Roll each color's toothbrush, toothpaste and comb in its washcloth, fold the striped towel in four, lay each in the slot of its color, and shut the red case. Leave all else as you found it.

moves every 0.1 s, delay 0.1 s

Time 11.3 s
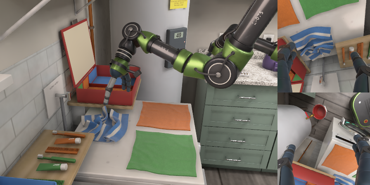C525 R595606564484598513531518407126t500425646i512574647m488574647e679567490 L476600467487599508452501413122t500570646i512431647m488431647e564561434

L488506483499495498500
L487506482499495498500t500502497i500500498m500500498
L486507481499495498500t500498499i500503499m500503499
L485507481499495499500t500497501i500502501m500502501
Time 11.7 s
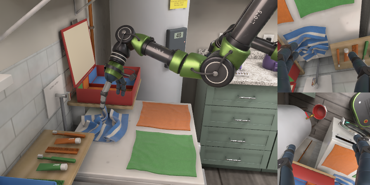C525 R595606564484598513531518407126t500425646i512574647m488574647e679567490 L472603461489599506457501410114t500566645i512435647m488435647e560559433

L484507481499495498500t500488502i500508502m500508502
L485508480499494498500t500495500i500505500m500505500
L484507479499494498500i500508499m500508499
L484508479499494498500t500496499i500504499m500504499
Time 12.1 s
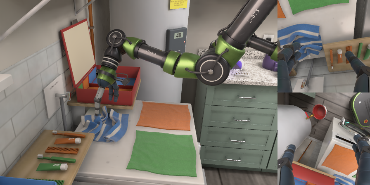C525 R595606564484598513531518407126t500425646i512574647m488574647e679567490 L466606455491599504463501407099t500558646i512442648m488442648e555557433

L483508479499494498500t500497499i500503499m500503499
L484508480499494498500t500493500i500504500m500504500
L484508479499494498500i500505500m500505500
L484508479499494498500t500495500i500505500m500505500
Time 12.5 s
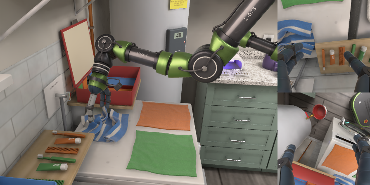C525 R595606564484598513531518407126t500425646i512574647m488574647e679567490 L460609447493600503470501405089t500553646i512447647m488447647e549554432

L484507480499495498500t500496500i500505500m500505500
L485507481499495498500t500496500i500505500m500505500
L486506481499495499500t500495500i500505500m500505500
L487507482499495499500t500495500i500505500m500505500
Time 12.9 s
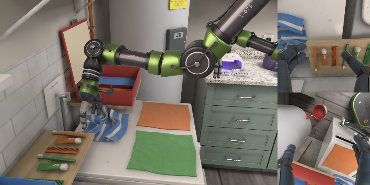C525 R595606564484598513531518407126t500425646i512574647m488574647e679567490 L454612440496600501476500403077t500548646i512453647m488453647e542550431

L487506482499495498500t500495500i500505500m500505500
L487505484500495498500t500495500i500505500m500505500
L489505485500495498500t500495500i500505500m500505500
L490505486500496499500t500495500i500505500m500505500
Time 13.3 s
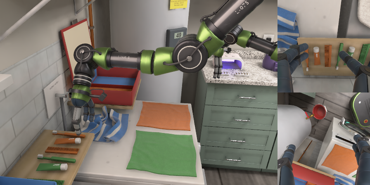C525 R595606564484598513531518407126t500425646i512574647m488574647e679567490 L449614434499600501482500402066t500542646i512459647m488459647e535545430

L491504488499497499500t500495500i500505500m500505500
L493503489499497499500t500498500i500501500m500501500
L496501493t500492498i500506499m500506499
Lt500498500i500503500m500503500
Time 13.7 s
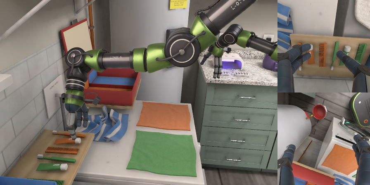C525 R595606564484598513531518407126t500425646i512574647m488574647e679567490 L445616430500600500486500401057t500537646i512463647m488463647e530541430

Lt500495500i500504500m500504500
Lt500502501i500500501m500500501
Li500499500m500499500
Lt500502500i500499500m500499500
hold
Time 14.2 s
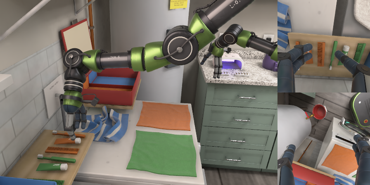C525 R595606564484598513531518407126t500425646i512574647m488574647e679567490 L445616430500600500487500401052t500535646i512466647m488466647e529541430

R501499500
Re498506501 Le501506500
Re498509502 Le502511500
Re497512502 L502498500e503515499
Re497513502 Le502515500
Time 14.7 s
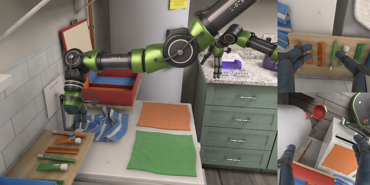C525 R595606564484598513531518407126t500425646i512574647m488574647e678569490 L445616430500600500487500401052t500535645i512466647m488466647e530544429

Re497515502 Le502516500
R502499500e496517503 Le502518500
Re495519503 Le501519500
Re494521504 L501498500e501521500
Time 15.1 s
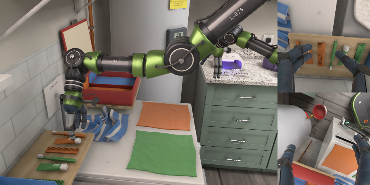C525 R595606564484598513531518407126t500425646i512574647m488574647e677575491 L445616430500600500487500401052t500535645i512466647m488466647e531550429

R501499500e493523505 Le501522500
Re492524506 Le500524500
Re491525506 Le500524500
Re491526507 Le499524500
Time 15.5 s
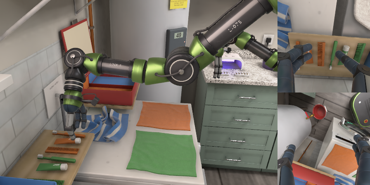C525 R595606564484598513531518407126t500425646i512574647m488574647e675583492 L445616430500600500487500401052t500535645i512466647m488466647e532559429

Re490526507 Le499524500
Re489526508 Le498524500
Re488526508 Le497523501
Re488526509 Le497523501
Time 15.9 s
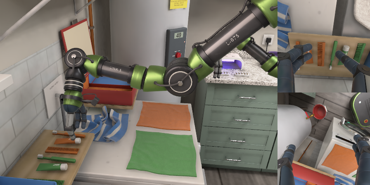C525 R595606564484598513531518407126t500425646i512574647m488574647e672592494 L445616430500600500487500401052t500535645i512466647m488466647e532568429

Re487526510 Le496522501
Re486526510 Le496522501
Re485526511 Le495521501
Re485526511 Le495521501
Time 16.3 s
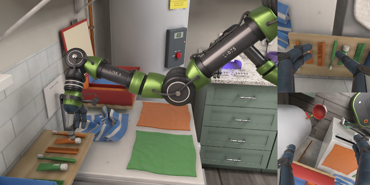C525 R595606564484598513531518407126t500425646i512574647m488574647e668601497 L445616430500600500487500401052t500535645i512466647m488466647e530576429

Re484525512 Le495521501
Re483525512 Le494520501
Re482524513 Le494520501
Re482524513 Le494519501
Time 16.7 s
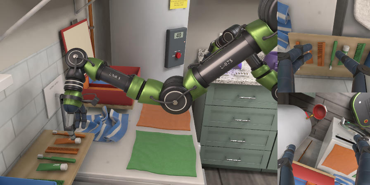C525 R595606564484598514531518407126t500425646i512574647m488574647e663610501 L445616430500600500487500401052t500535645i512466647m488466647e529583430

Re481523514 Le493519501
Re482521513 Le493518501
Re484518512 Le494515501
R502500500e486514510 Le495512501
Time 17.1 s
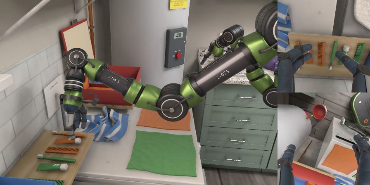C525 R595606564484598514531518407126t500425646i512574647m488574647e657618506 L445616430500600500487500401052t500535645i512466647m488466647e527590430

Re489511508 L502500500e496509501
Re491509507 L502500500e497508501
Le497506501
R501501500
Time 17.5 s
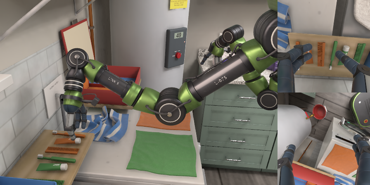C525 R595606564484598513531518407126t500425646i512574647m488574647e654621508 L445616430500600500487500401052t500535645i512466647m488466647e526593430

hold
hold
hold
R502500500 L500500500t500499500i500501500m500501500
L495504501t500497500i500502500m500502500
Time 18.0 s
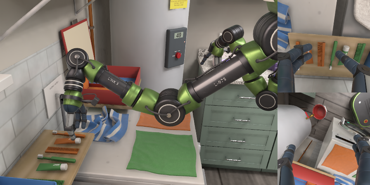C525 R595606564484598513531518407126t500425646i512574647m488574647e653622508 L445616430500600500487500401052t500535645i512466647m488466647e525593431

L489508503501499501500t500494499i500505499m500505499
L486511504501498501500t500498500i500502500m500502500
L485511504t500494499i500505499m500505499
L486511503500498500500t500499500i500501500m500501500
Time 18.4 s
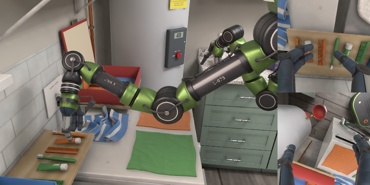C525 R595606564484598513531518407126t500425646i512574647m488574647e653622508 L440620431500600500488500401044t500530645i512470646m488470646e523590431

L487510503500498500500t500495500i500504500m500504500
L489511503t500500501i500500501m500500501
L489510503500498501500t500496500i500503500m500503500
L491511502t500501500i500501500m500501500
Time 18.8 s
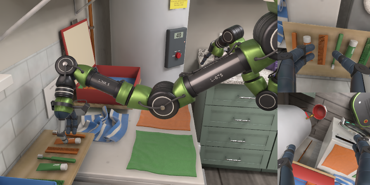C525 R595606564484598513531518407126t500425646i512574647m488574647e653622508 L435624432501600500490500400038t500527645i512472647m488472647e520586432

L492510502t500501500
L494510501
L496509501
L498509501
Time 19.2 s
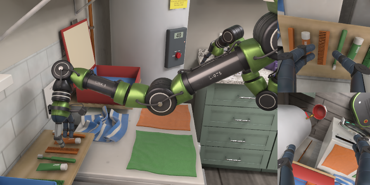C525 R595606564484598513531518407126t500425646i512574647m488574647e653622508 L432628432500600500491500400038t500528645i512473646m488473646e518584432

L499509501
L499509501
L499508500
L500508500
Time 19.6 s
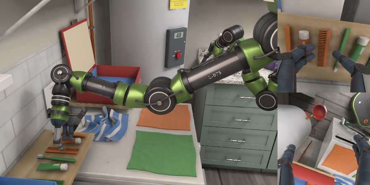C525 R595606564484598513531518407126t500425646i512574647m488574647e653622508 L431632433500600500491500400038t500528645i512473646m488473646e517583432

L500508500
L501508500
L501507500
hold
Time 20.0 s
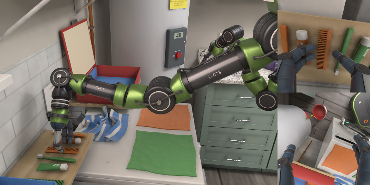C525 R595606564484598513531518407126t500425646i512574647m488574647e653622508 L431635433500600500491500400038t500528645i512473646m488473646e517583432

L501502500
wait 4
L502499500
L502500500
L502501500
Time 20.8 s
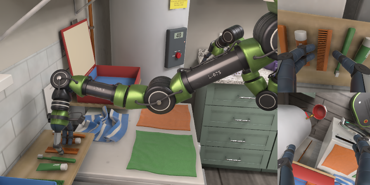C525 R595606564484598513531518407126t500425646i512574647m488574647e653622508 L431636433500600500491500400038t500528645i512473646m488473646e517583432

L502502500
L502502500
L502502500
hold
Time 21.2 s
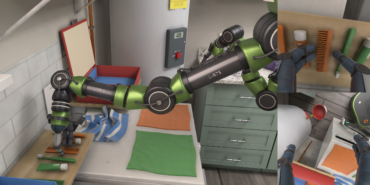C525 R595606564484598513531518407126t500425646i512574647m488574647e653622508 L431637433500600500491500400038t500528645i512473646m488473646e517583432

L502501500
L501501500i500501500
L501502500
L501502500
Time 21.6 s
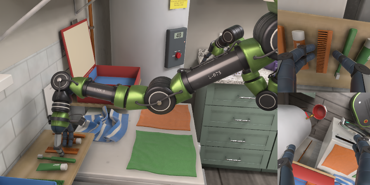C525 R595606564484598513531518407126t500425646i512574647m488574647e653622508 L431638433500600500491500400038t500528645i512473646m488473646e517583432

L502502500
L502499500
hold
Lt500500501i500500501
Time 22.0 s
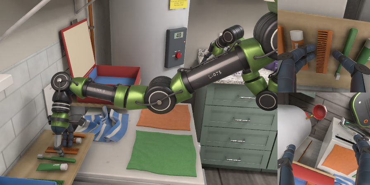C525 R595606564484598513531518407126t500425646i512574647m488574647e653622508 L431638433500600500491500400038t500528645i512474646m488473646e517583432

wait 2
Li500499500
L501499500t500498499i500502499
Lt500494499i500504499m500503500
Lt500491498i500507499m500505499
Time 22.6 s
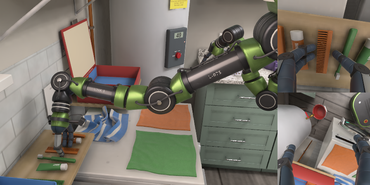C525 R595606564484598513531518407126t500425646i512574647m488574647e653622508 L431638433500600500491500400034t500526645i512475646m488473646e517583432

L502498500t500491498i500507499m500506499
Lt500493498i500506499m500506499
Lt500500501i500502500m500501500
Li500501500
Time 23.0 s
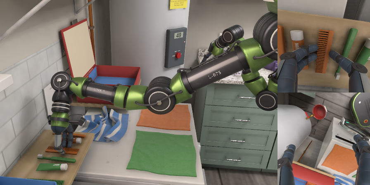C525 R595606564484598513531518407126t500425646i512574647m488574647e653622508 L431638433500600500491500400024t500520644i512479646m488478646e517583432

Li500502499
Lt500497499i500504499m500502500
hold
Lt500496499i500504500m500503500
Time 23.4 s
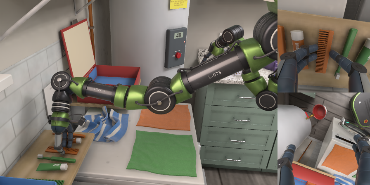C525 R595606564484598513531518407126t500425646i512574647m488574647e653622508 L431638433500600500491500400023t500520645i512480646m488479646e517583432

hold
Li500504499
Lt500496499i500505499m500503499
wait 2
L502497499
L502494499
L502490499
L502488500t500497499i500503499m500502500
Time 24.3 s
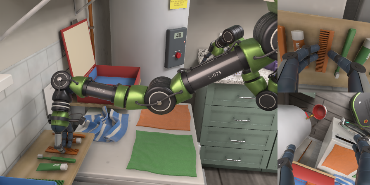C525 R595606564484598513531518407126t500425646i512574647m488574647e653622508 L431636432500600500491500400017t500516644i512484646m488481645e518583432

L502486500t500497499i500503499m500503500
L503486500t500501502i500500501m500500501
L503490500t500504502i500497501
Lt500501501i500500501m500500501
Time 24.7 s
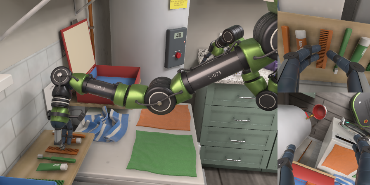C525 R595606564484598513531518407126t500425646i512574647m488574647e653622508 L431632432500600500491500400016t500516645i512485646m488482646e518583432

Lt500500501i500500501m500502501
Lt500501500i500499500m500501500
L501497500
L500494500t500502500i500498500m500499500
L499492500t500502500i500498500m500498500
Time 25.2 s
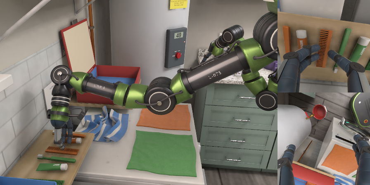C525 R595606564484598513531518407126t500425646i512574647m488574647e653622508 L431631432500600500491500400018t500518645i512483646m488483646e517583432

L499490500t500502500i500498500m500498500
L499490500t500503500i500497500m500497500
L499490500
hold
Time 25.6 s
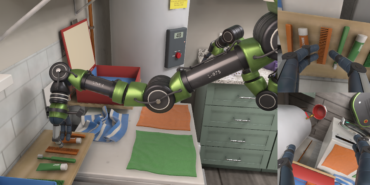C525 R595606564484598513531518407126t500425646i512574647m488574647e653622508 L430628433500600500491500400023t500521645i512480646m488480646e516581432

hold
hold
L501498500
Lt500504502i500496502m500496502
Lt500519505i500481505m500481505
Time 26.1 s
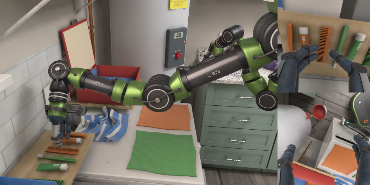C525 R595606564484598513531518407126t500425646i512574647m488574647e653622508 L430628433500600500491500400026t500522646i512479647m488479647e516581432

Lt500536504i500462504m500462504
Lt500545499i500457499m500457499
Lt500533496i500469496m500469496
Lt500520495i500480495m500480495
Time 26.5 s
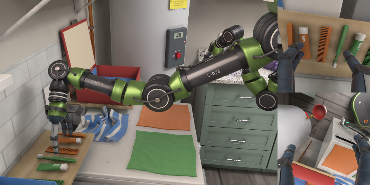C525 R595606564484598513531518407126t500425646i512574647m488574647e653622508 L430628433500600500491500400114t500567648i512436650m488436650e516581432

hold
hold
Lt500500499i500500499m500500499
Lt500490500i500510500m500510500
Lt500488500i500512500m500512500
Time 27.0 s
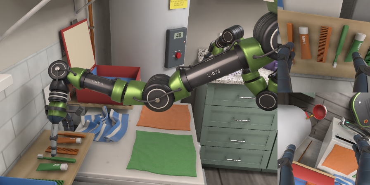C525 R595606564484598513531518407126t500425646i512574647m488574647e653622508 L430628433500600500491500400126t500574645i512428647m488428647e516581432

Lt500488500i500511500m500511500
Lt500489499i500510499m500510499
Lt500489500i500511500m500511500
Lt500489500i500511500m500511500
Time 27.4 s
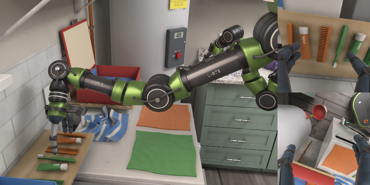C525 R595606564484598513531518407126t500425646i512574647m488574647e653622508 L430628433500600500491500400097t500558645i512444647m488444647e516581432

Lt500488498i500512498m500512498
Lt500488494i500511494m500512494
Lt500487488i500512488m500512488
Lt500487486i500513486m500513486
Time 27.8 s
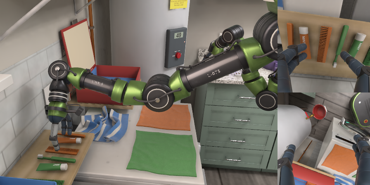C525 R595606564484598513531518407126t500425646i512574647m488574647e653622508 L430628433500600500491500400066t500542642i512459643m488459643e516581432

Lt500489490i500511490m500511490
Lt500499500i500501500m500501500
Lt500502499i500498499m500498499
Li500502498m500502498
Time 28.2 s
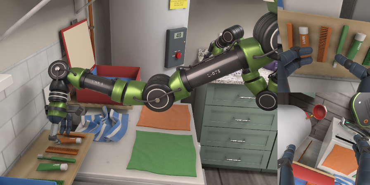C525 R595606564484598513531518407126t500425646i512574647m488574647e653622508 L430628433500600500491500400047t500533632i512469633m488469633e516581432

Lt500498498i500505497m500505497
Lt500495498i500506498m500506498
Li500502500m500502500
hold
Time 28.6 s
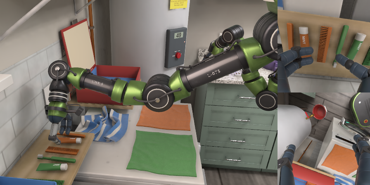C525 R595606564484598513531518407126t500425646i512574647m488574647e653622508 L430628433500600500491500400040t500531630i512473630m488473630e516581432

Lt500499500
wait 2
Lt500500501i500499501m500499501
Lt500508508i500493507m500493507
Lt500524515i500477515m500476515
Lt500534515i500465515m500465515
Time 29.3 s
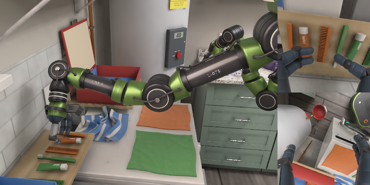C525 R595606564484598513531518407126t500425646i512574647m488574647e653622508 L430628433500600500491500400049t500534635i512468635m488468635e516581432

Lt500533509i500463508m500463508
Lt500520502
Li500490499m500490499
Lt500506498i500497499m500497499
